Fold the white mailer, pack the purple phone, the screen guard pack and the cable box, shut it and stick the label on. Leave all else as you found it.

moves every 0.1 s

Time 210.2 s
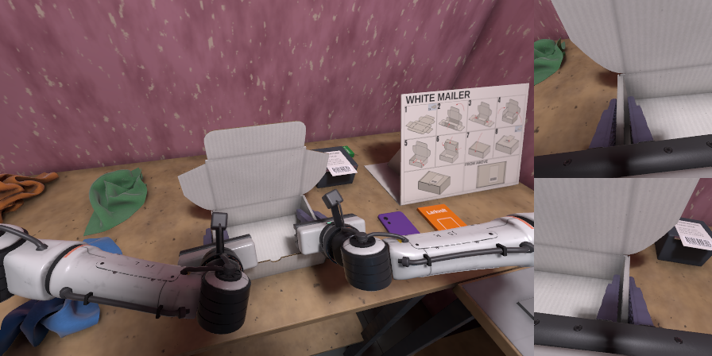C540 R525616343483555582598499520012e608559284 L469617329474555579596502530019e412568282 E494540

R502510503504502499500 L498504500502500502497
R503517504507504498505 L496507499503499503509
R504517501503503497500
R503513499499502498500
R504510500
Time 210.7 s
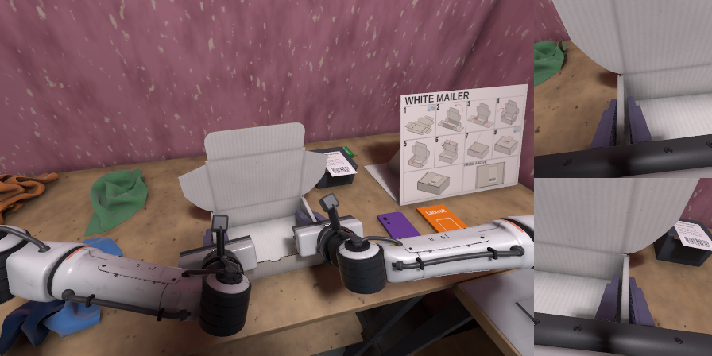C540 R525617344485553583598497519015e607561285 L469617330474554580595503530018e412569282 E494540

hold
hold
hold
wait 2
R500506501503500501506 L499505501502501501506
R499505501502498501512e502499499 L500504503502503500512
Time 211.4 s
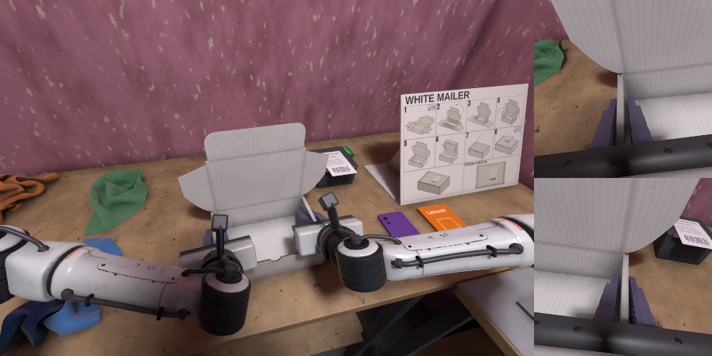C540 R525617344486555582598497519017e607561285 L469618329474555579596503529018e412569282 E494540

R499504502502497502500e503497498 L500502504502504499500
R500502503501498502514e505499496 L500500505502504499508
R500499503501498501500 L500498504
R501495503501498501500 L500495503501502500500
R502487498499499500500 L501487497499502499500
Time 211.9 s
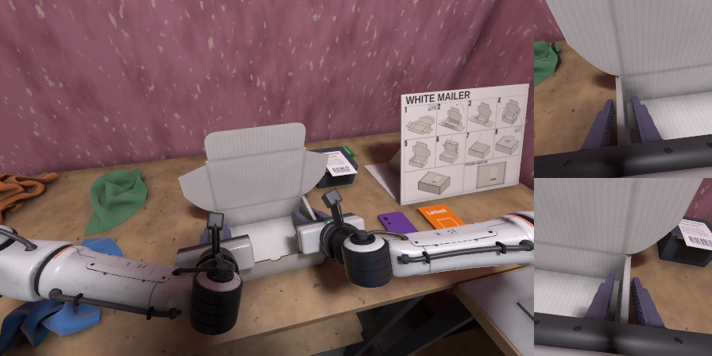C541 R524617344482556581597499523031e609558284 L469617330479556581597501524033e409567281 E494540

R503479492496500499500 L503479491496501498500
R504472484493500498500 L504472483492500498500e499485505
R507468479489500497500 L504468478488500498500e500481506
R511470480487499496500 L501470478487501498500e495474505
R513475484486498495500 L496475480486502498500e490463503
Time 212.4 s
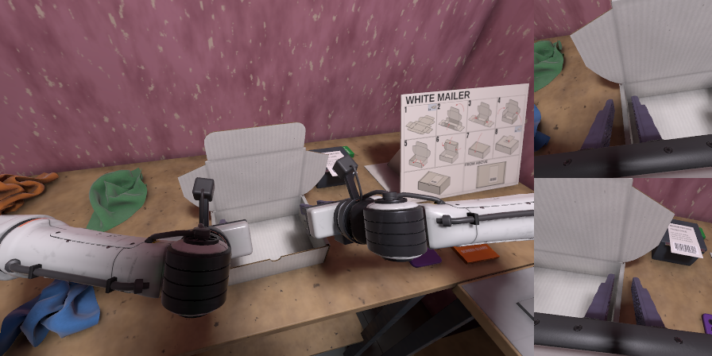C540 R528602336484568571597499523031e613547282 L471602321483569571597501522033e408558283 E494540

R516480487485497494500 L492480482484502498500e484464498
R518483489485497493500 L489482482483502499500e481467494
R518484491485497493500 L488484483483503499500
R517485492486497494500 L489486485484503499500
R510490495491498497500 L493491491490502499500e488476492
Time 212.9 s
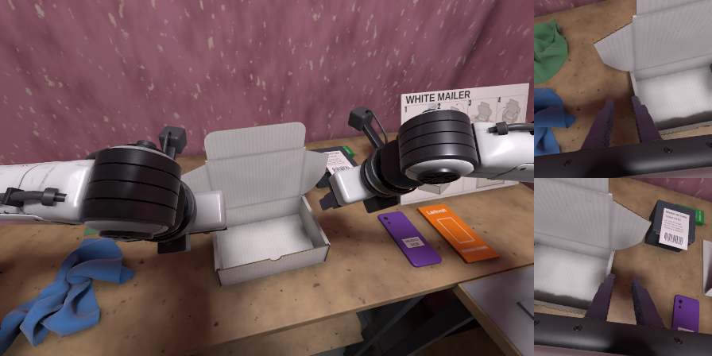C540 R537592330489586549595495530031e617536278 L465592312488587548599504516033e399543280 E494540

Le495480496
L500500499
R500501500
R504500500499500499517 L498499499499501500494
R524502499493502498500 L489498495496506499500
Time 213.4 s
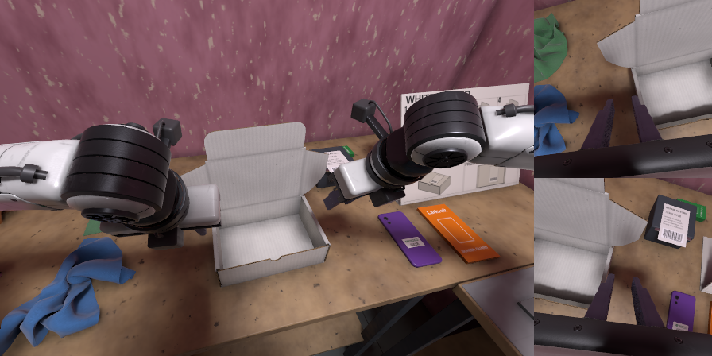C540 R538591329490588546595495531031e618535277 L464591311489588545599505515033e397538279 E494540

R546504500487504498533e519499477 L479497491493511498489
R556504499484505498500e520499474 L475496489491513498500
R557504499484505497531 L474495488491513498495
R557505499483505497500 L474496488491514498500
R557504499483505497516 L473496488490514498494
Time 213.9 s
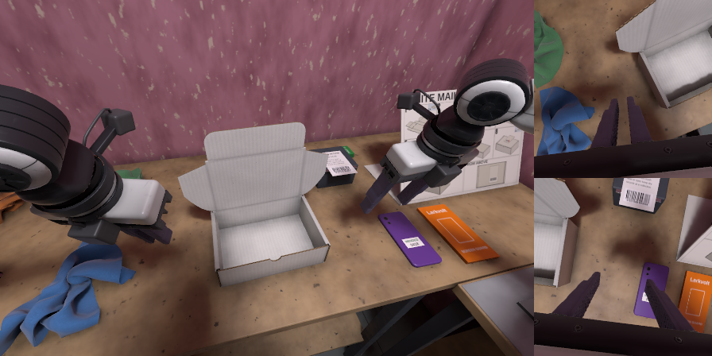C540 R567593328496598520597499524082e626536266 L451588305502595532600501491017e379539262 E494540

R557503498484505496500 L474495489490513498500
R553503498485505496500 L474495488491513499500
R532502499491503498500 L473495488491514499500
R511501500 L473495488490514498490
L472495487490514498500
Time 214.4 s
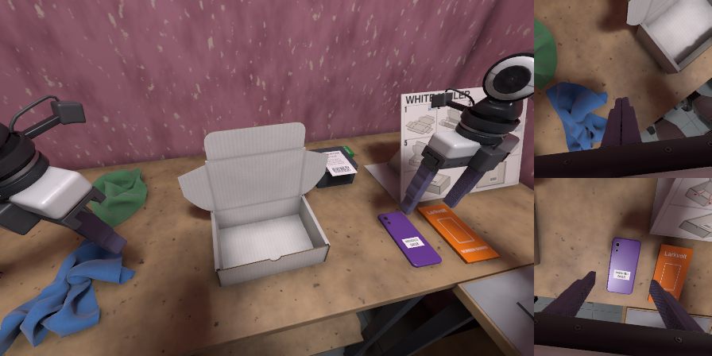C540 R588594327499600500598501518098e627537264 L437586299511598513594494466000e370540248 E494540

L475496488491513499500
R500500501500500499500 L485497493495508500500
hold
R500500500
L500501500
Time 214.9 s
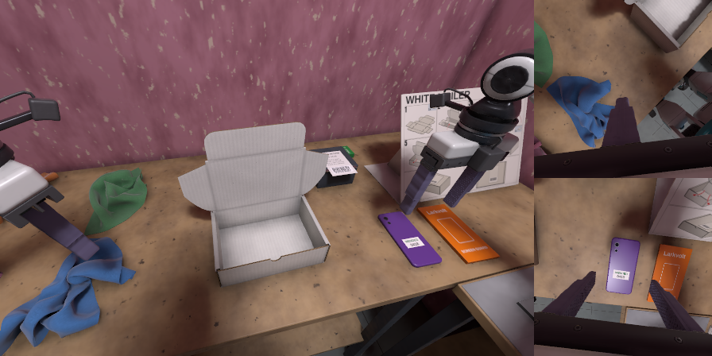C540 R588594327500600500598500518098e627537264 L430584295514599503589489455000e368540244 E494540

hold
hold
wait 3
R500524500e502503497
R499547499
R500551499 L500501501
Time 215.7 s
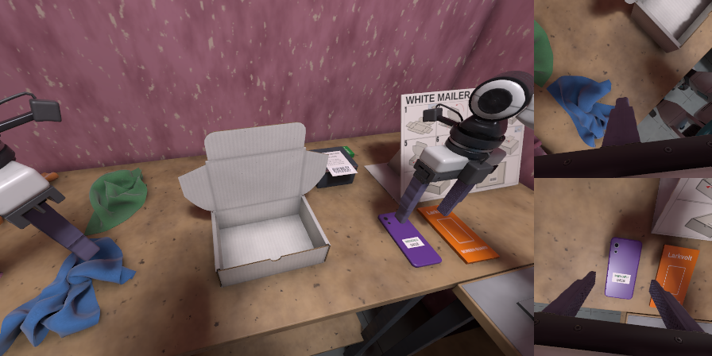C540 R588601327500600500598500518098e628539264 L430584295513599504589490455000e368540244 E494540

R500543499
R499534499
R499526500
R500516500
R501507500
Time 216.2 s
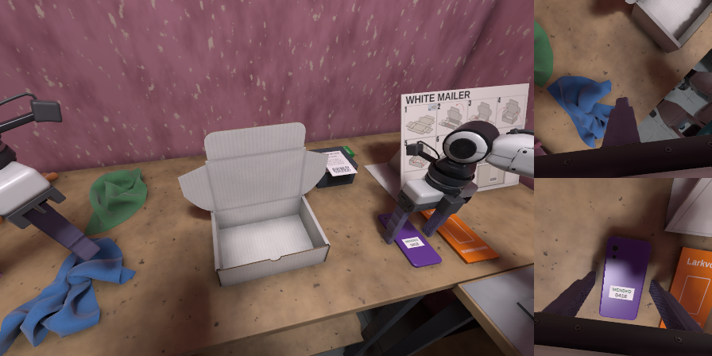C540 R587621327500600500598500518098e627543265 L430585295513599503589490455000e368540244 E494540

R500502500
hold
R500500500500500500494
hold
hold
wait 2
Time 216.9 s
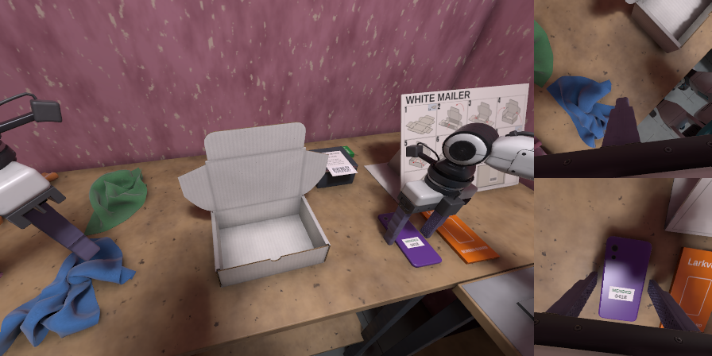C540 R587622327500600500598500518092e627543264 L430585296513599503589490455000e368540244 E494540

R500500500500500500494
hold
R500500500500500500494
hold
R500500500500500500494
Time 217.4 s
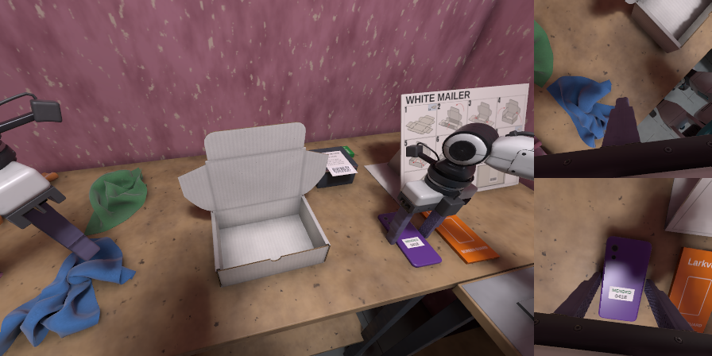C540 R587622327500600500598500518080e627543264 L430585296513599503589490455000e368540244 E494540

hold
R500500500500500500494
hold
hold
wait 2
R500488500
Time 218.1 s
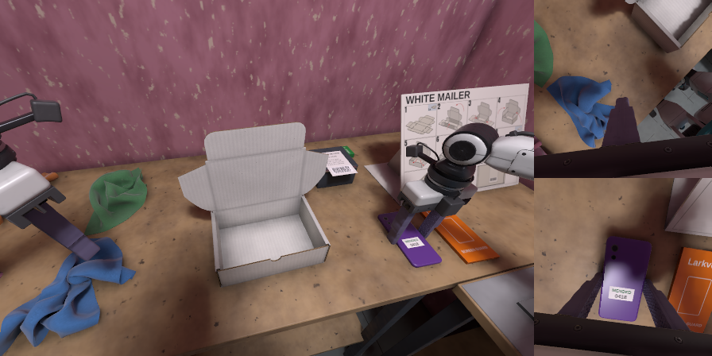C540 R587621327500600500598500518073e627543264 L430585295513599503589490455000e368540244 E494540

R500474500
R500461500
R499455500e500487499
R495459500500502500500e498485502
R490467499500505500500e495489507
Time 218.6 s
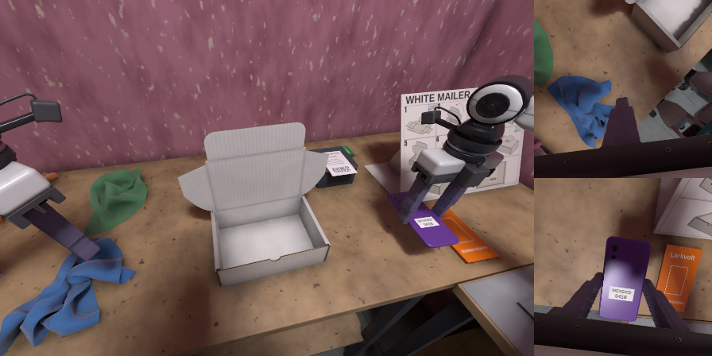C540 R586601327500600500599500515073e628538264 L430585295513599503589490455000e368540244 E494540

R482476499499509500500
R475483499500512500500
R469491498500515500500
R464497497500518500500
R463500498500518500500
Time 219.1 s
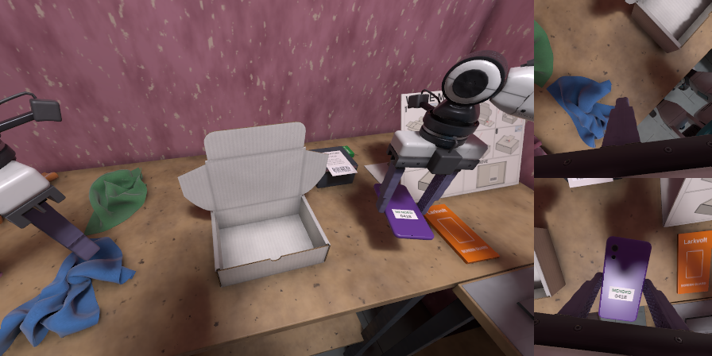C540 R572595326501600500600499491073e623535271 L430584296513599503589490455000e368540244 E494540

R464501498500518501500
R464501498500518501500e485495517
R464501498500518501500e482492518
R464500498500518500500e480495519
R465501497500518500500e480497518
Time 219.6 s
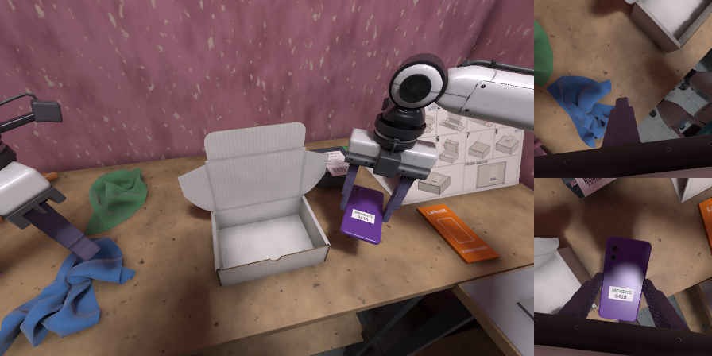C540 R551595325501600500589499455073e613532282 L430585295513599503589490455000e368540244 E494540

R465501498500517501500
R465501498500517501500
R464500498500518500500
R464500498500518500500
R465501497500518501500
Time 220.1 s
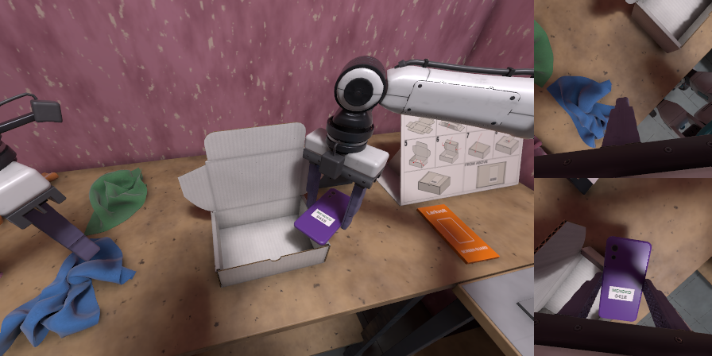C540 R531596324501600499569499428073e600531291 L430585295513599503589490455000e368540244 E494540

R465501497500518501500e474496513
R465500498501518500500e472493512
R464500498501517500500e472495511
R464500498500517501500e471496510
R464500498500518501500
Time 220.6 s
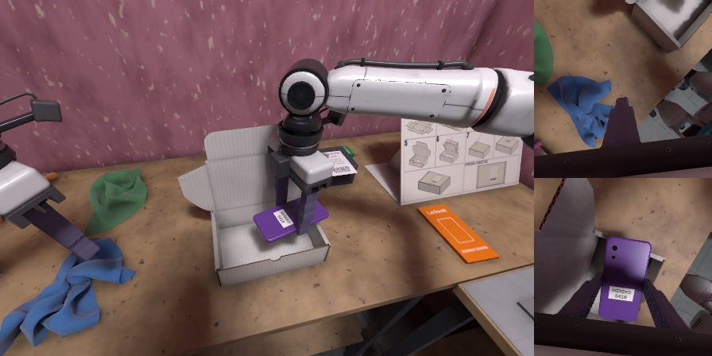C540 R513597323500600499545499411073e584529298 L430585296513599503589490455000e368540244 E494540

R465501498500518500500
R467501498500516500500
R480500498501510501500
R493499499
hold
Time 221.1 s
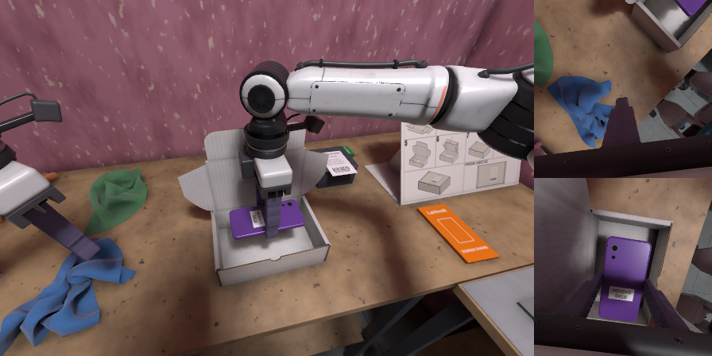C540 R500597322500600500523500403073e573528301 L430585296513599504589490455000e368540244 E494540

hold
hold
hold
R501519500
R500537500499500499500
R500544500 L500500500
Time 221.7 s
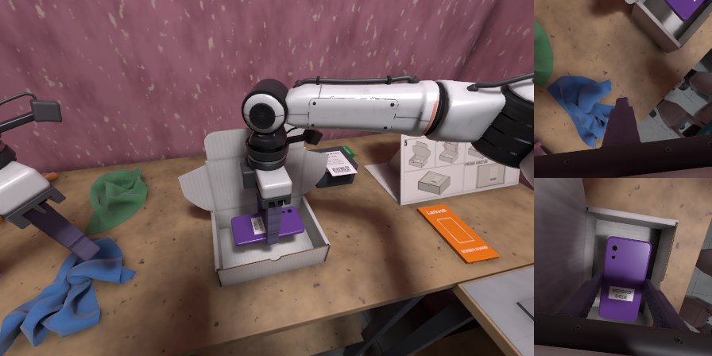C540 R501603322500600500523500403073e572533302 L430585296513599504589490455000e368540244 E494540

R500540500
R500532500e499512501
R500521500e500506500
R500511500e500505500 Le500498500
R500504499500500500513
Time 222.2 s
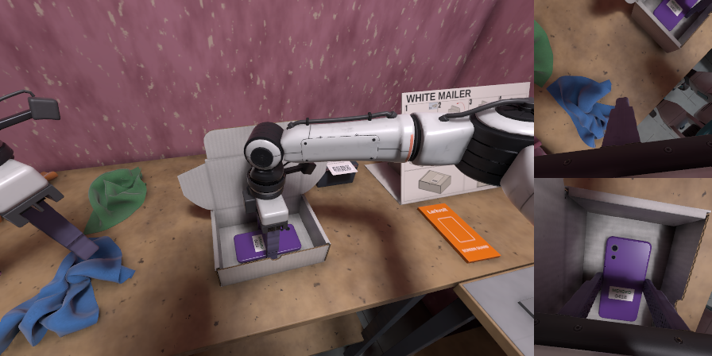C541 R501620322500600499523499403073e571539302 L430584295513599503589490455000e368540244 E494540

R500500500
hold
hold
hold
R500500500
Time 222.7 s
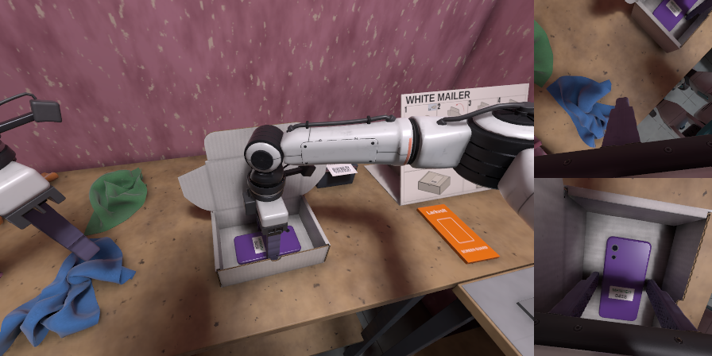C540 R501621322500600499523499403086e571540303 L430585295513599503589490455000e368540244 E494540

hold
hold
R500478500
R500455500
R501447500
R505453500500498500503e505475496
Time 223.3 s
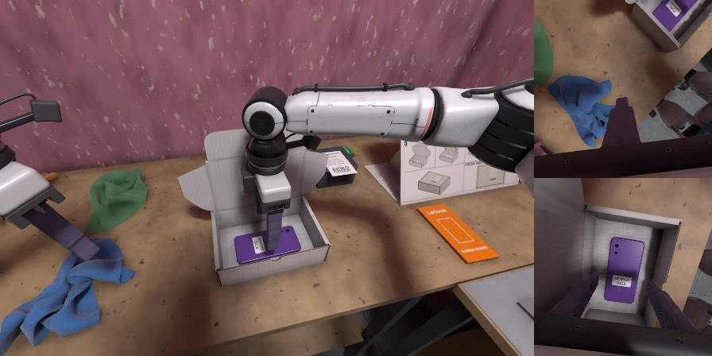C540 R501603322500600500524500403086e573533302 L430585295513599503589490455000e368540244 E494540

R519467501500493500500
R534482503500488500504
R544494504500484500500
R548498504499482500500
R550500504499482499500
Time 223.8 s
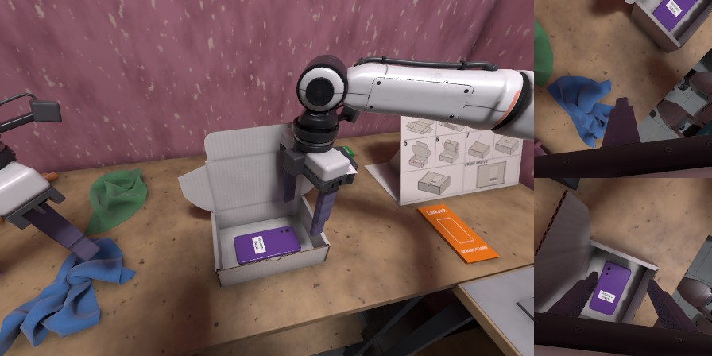C540 R522596324500600500549500413090e589529297 L430585295513599503589490455000e368540244 E494540

R550500504500482499504e538502482
R550500504500482499500e536501480
R550499504500482499500
R549499504500482499500
R549499504499482500504
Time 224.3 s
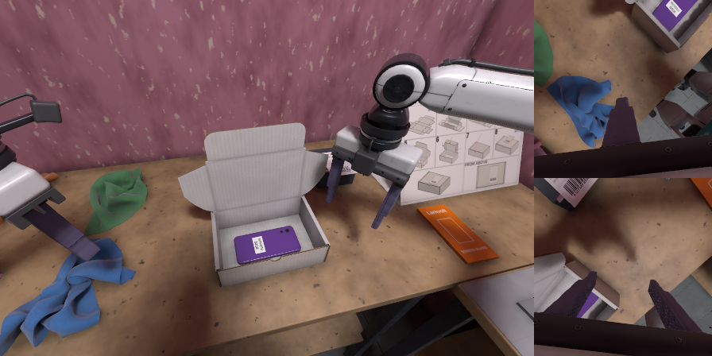C540 R549595326500600500575500434098e609532285 L430585295513599503589490455000e368540244 E494540

R550500505499482500500
R550500505500481499500
R550499504500481499500
R549499504500482499504e519503477
R550500504500482499500e517501477
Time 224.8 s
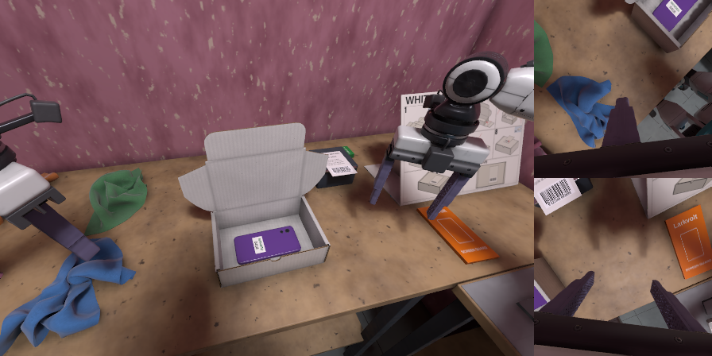C540 R576595328500600500593500464102e623535271 L430585295513599504589490455000e368540244 E494540

R550499505500482499500
R550499504500482499500
R549499505500482500504
R549500504500481500500
R549500504500481499500
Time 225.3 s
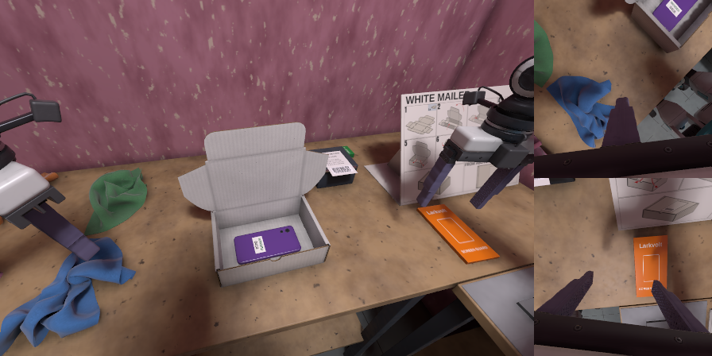C540 R601595330499600500600501495106e629537261 L430585295513599504589490455000e368540244 E494540

R550499504501482499500
R546499504501483499500
R529500503500489499500
R510500501500496499503
hold
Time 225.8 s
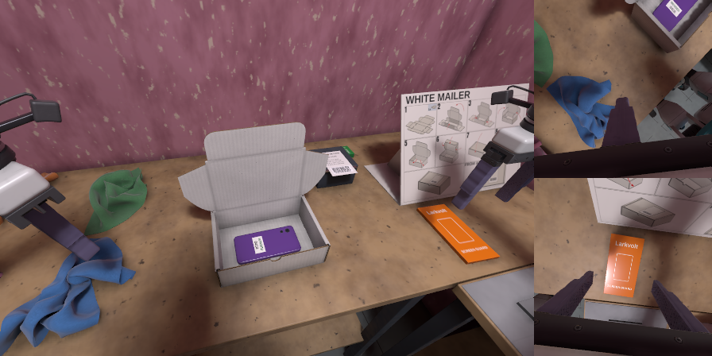C541 R619595331500600500598500518106e631538258 L430585295513599503589490455000e368540244 E494540

hold
hold
hold
hold
R499523501500501500500
R499546501e501507497
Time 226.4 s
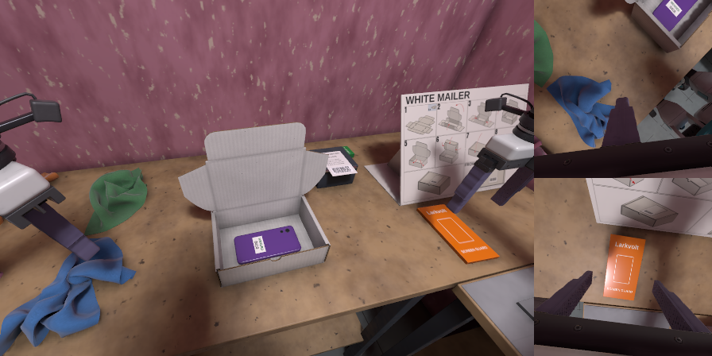C540 R619598331500600500598500518109e631539258 L430585295513599504589490455000e368540244 E494540

R501551500e501507499
R500543500e500506500
R499534500
R500526500
R500516500
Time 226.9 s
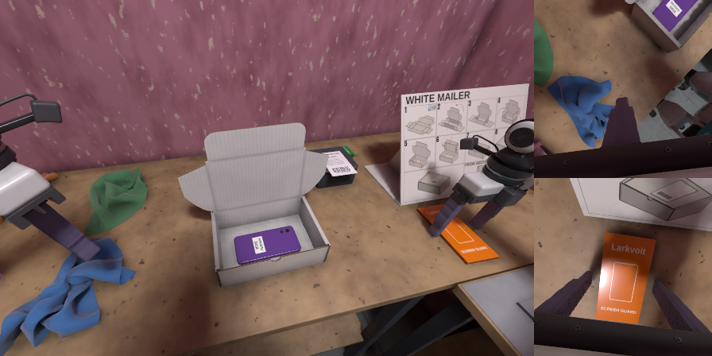C540 R619621331500600500598500517109e631542258 L430585295513599503589490455000e368540244 E494540

R500507500
hold
hold
R500500500500500500494
hold
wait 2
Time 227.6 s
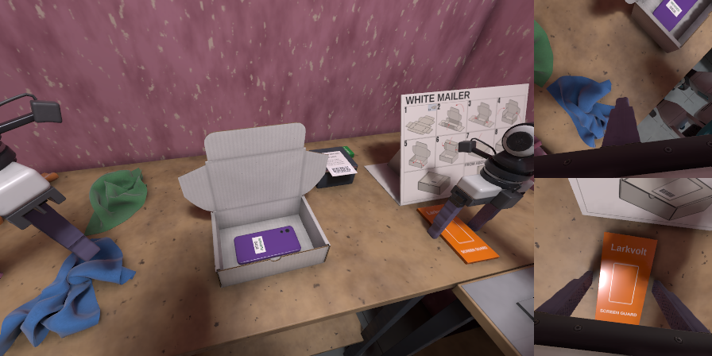C540 R619622331500600500598500517103e631543258 L430585295513599503589490455000e368540244 E494540

hold
R500500500500500500494
hold
R500500500500500500494
hold
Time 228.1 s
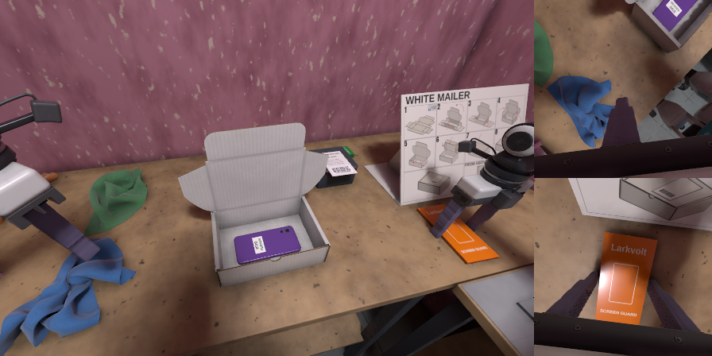C540 R619622331500600500598500517091e631543258 L430585295513599503589490455000e368540244 E494540

R500500500500500500494
hold
R500500500500500500494
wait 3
R500500500500500500494
hold
hold
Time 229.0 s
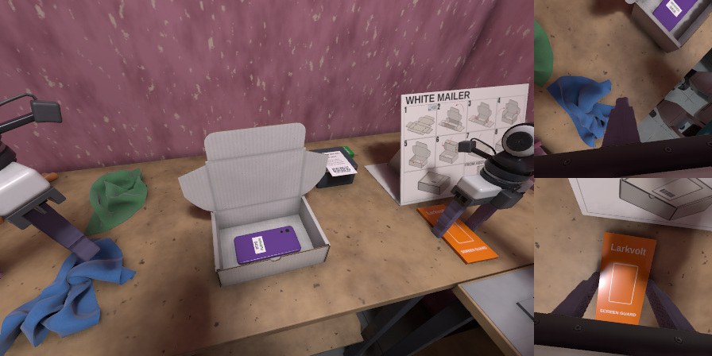C540 R619622331500600500598500517082e631543258 L430585295513599503589490455000e368540244 E494540

R500487500
R500472500
R500459500
R499454499
R494459497499497500500
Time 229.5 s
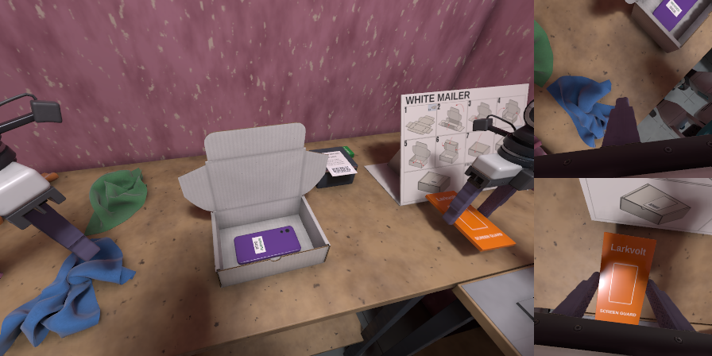C540 R619606331500600501599500517082e631540257 L430585295513599503589490455000e368540244 E494540

R488468495499494500500
R480478492500490500500
R472485489500486500500
R467493486499483500500
R463499486499481501500
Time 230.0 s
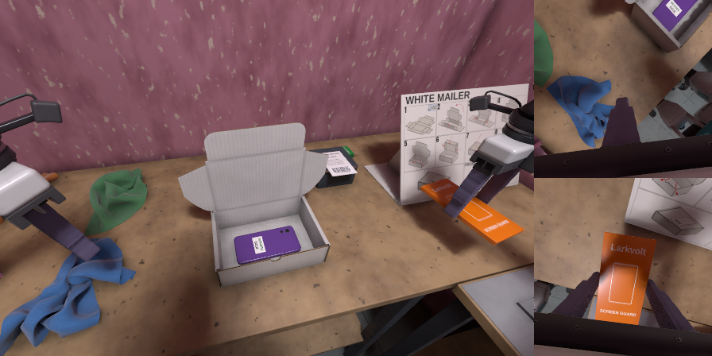C540 R607595326501600500593499538082e631538256 L430585295513599503589490455000e368540244 E494540

R462502485499481501500e499497501
R463501485500482501500e499497502
R463500486500482501500e498497504
R464501486500481500500
R464501486500481500500
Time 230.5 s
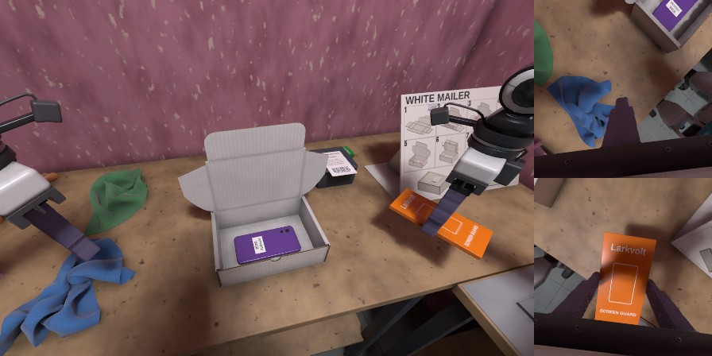C540 R586595319501600501573499568082e630537258 L430585295513599503589490455000e368540244 E494540

R463502485499482501500
R463501485499482501500
R464501485500482500500
R464501485500481500500
R463501486499481501500e488494518
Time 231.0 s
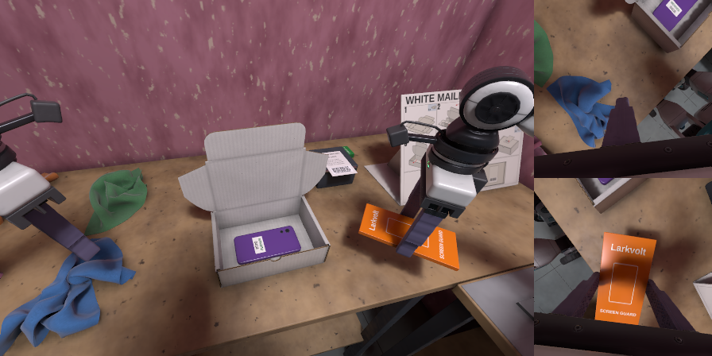C540 R566596311501600501545499589082e626536266 L430585295513599503589490455000e368540244 E494540

R463501486499482501500
R466501486500483500500
R479500491500489501500
R493500497
hold
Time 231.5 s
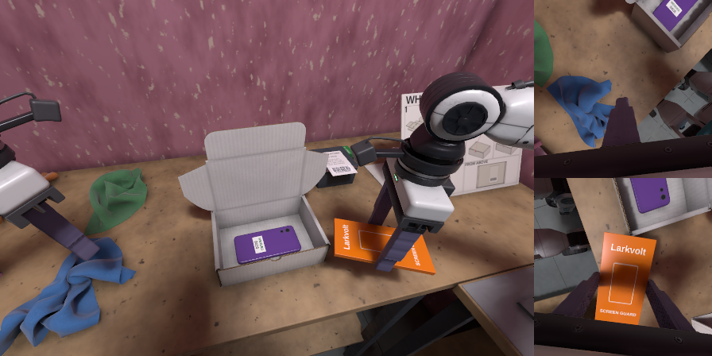C540 R553596305500600500523500597082e621534274 L430584295513599503589490455000e368540244 E494540

hold
hold
hold
B500500504
B500500517
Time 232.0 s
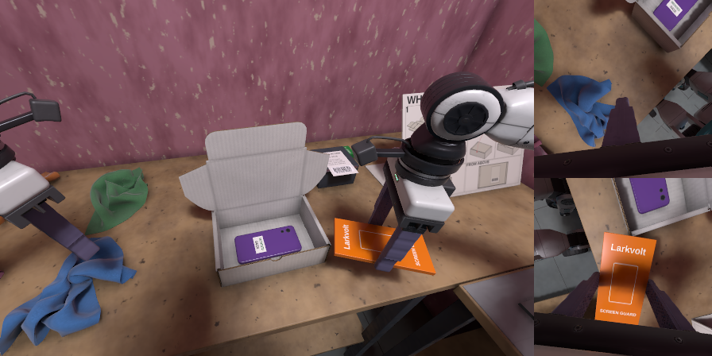C540 R553596305499600500523500597082e621534273 L430584295513599503589490455000e368540244 E494540

B500500534
R499500500500500499500 L498500499 B499500549
B499500559
R499499500 B499500564
B500500563
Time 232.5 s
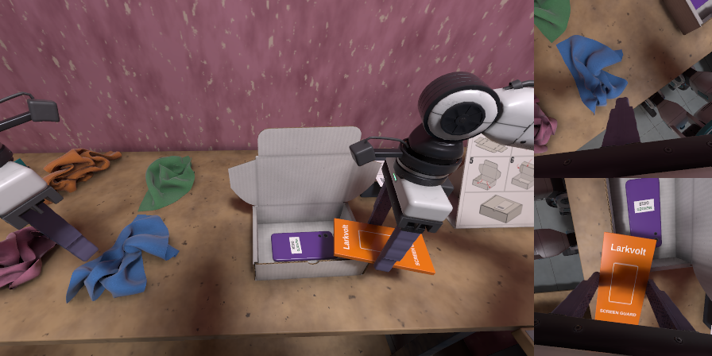C540 R553596306500600500523500597082e620534274 L429584295513599504589490455000e368540244 E494540

B500500556
B499500544
R501500500 B499500528
L501500500 B500500511
L501500501
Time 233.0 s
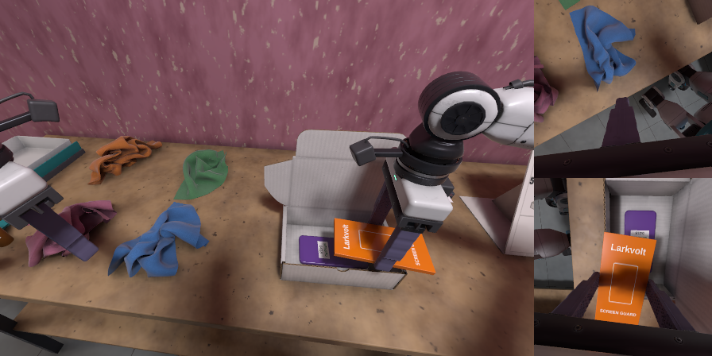C540 R553596306500600500523500597082e620534274 L429584295514599504589490455000e368540243 E494540

R501501500 L501500501
hold
L500500500
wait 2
R497500502500499500500
R484500512500496500500
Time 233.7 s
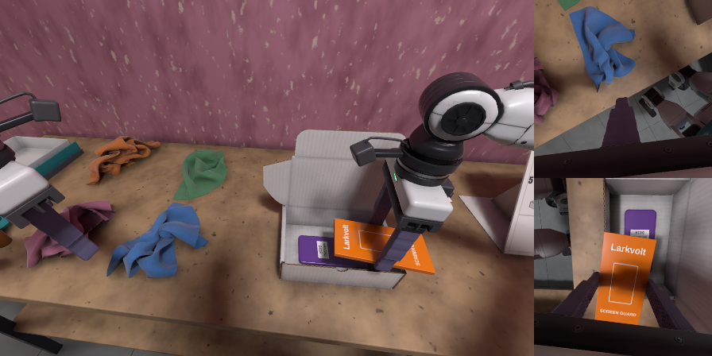C540 R552596306500600500522500597082e620534274 L429584295513599504589490455000e368540244 E494540

R469501522500492500500
R465504525500491500500
R469509522501492500500
R482520514
R494532505501499501500
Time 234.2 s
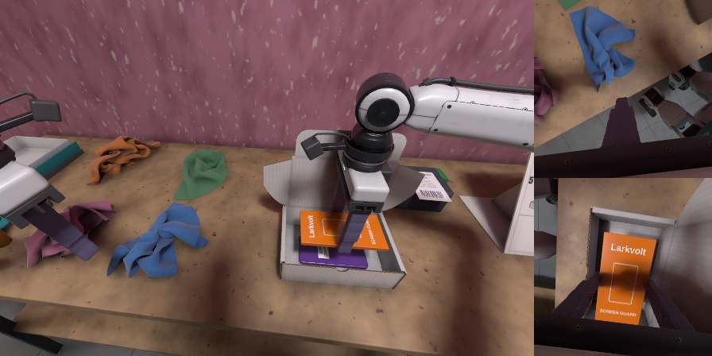C540 R538601317501600500510500600082e606535288 L430584295513599504589490455000e368540244 E494540

R500537501e501512500
R501534500e501512500
R500526500e501510500
R500518500
R500510500
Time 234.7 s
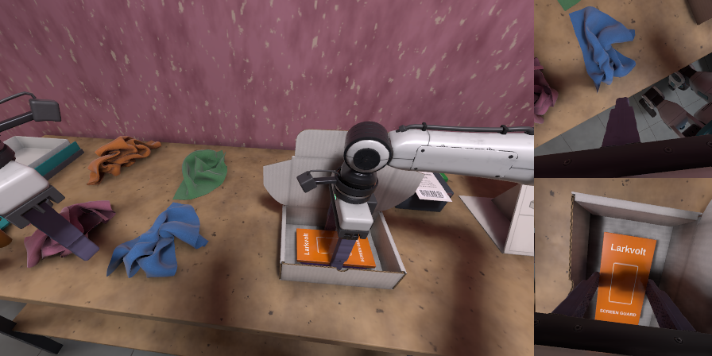C540 R538617317500600500510500600082e607541288 L429584295513599503589490455000e368540244 E494540

R500504500500500500515
hold
hold
hold
hold
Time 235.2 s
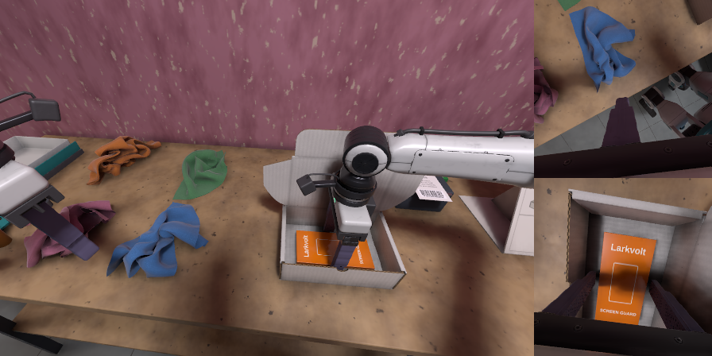C540 R538618317500600500510500600097e607541288 L429584295513599503589490455000e368540244 E494540

hold
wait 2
R500478500
R500457500
R502450497
R506456494500502500500
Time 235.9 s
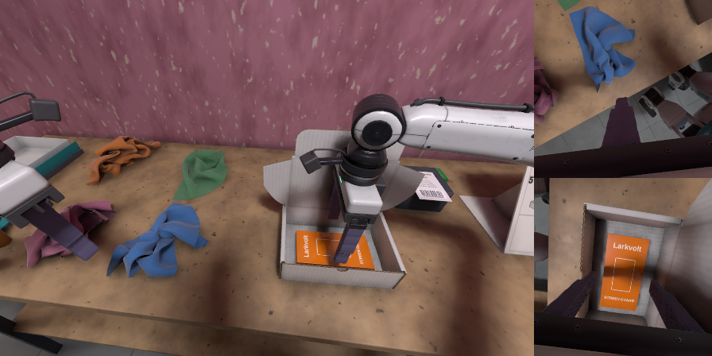C540 R538603316500600500510500600097e608536287 L430584295513599503589490455000e368540244 E494540

R519471491500508500500
R534486489499514500500
R542495488499517500500e530498470
R544497488499518499500
R543498487499518499500
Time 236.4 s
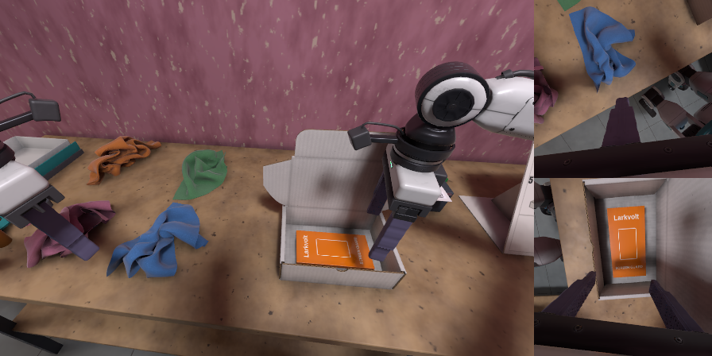C540 R555595311500600500534500594097e621534273 L430584295513599503589490455000e368540244 E494540

R543498488500517500503
R543498493500517500500
R541498498500517500500
R539498505501518499500
R539498511501518499500
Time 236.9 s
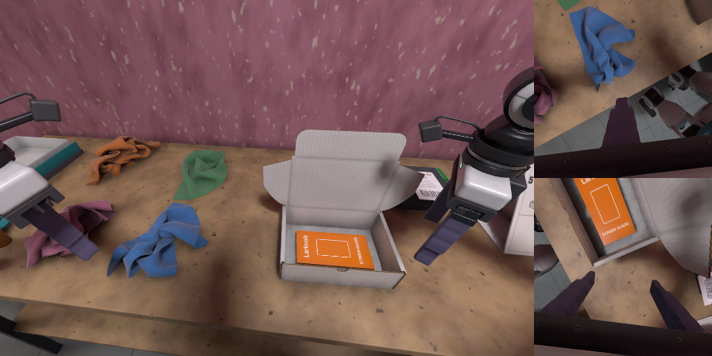C540 R578594308499600501563499577100e632537255 L430584295513599503589490455000e368540244 E494540

R538498517501518500500
R536498520502518500500
R535498523503518500500
R534498524503518500500
R532498528504518500500
